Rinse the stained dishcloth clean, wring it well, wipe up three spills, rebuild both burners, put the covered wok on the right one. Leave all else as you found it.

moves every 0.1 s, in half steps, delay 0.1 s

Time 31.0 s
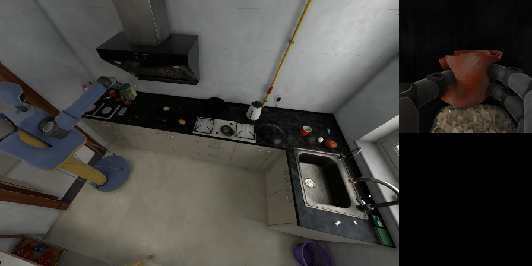C553 R229823635497600501403497522047t500474677i515543677m485545677e263685541

Rt500505500
Rt500505500i500500501m500500502
Rt500505500
Rt500505500
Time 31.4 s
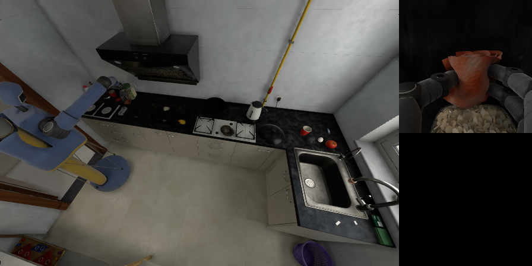C553 R229823635497600501403497522042t500479677i515543677m485545677e263685541

Rt500506500
Rt500506499m500500501
Rt500506499
Rt500506499
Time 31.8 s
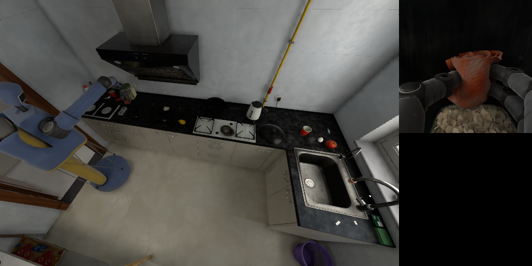C553 R229823635497600501403497522037t500485677i515544678m485545677e263685541

Rt500505500
Rt500505500m500500501
Rt500505500
Rt500506499
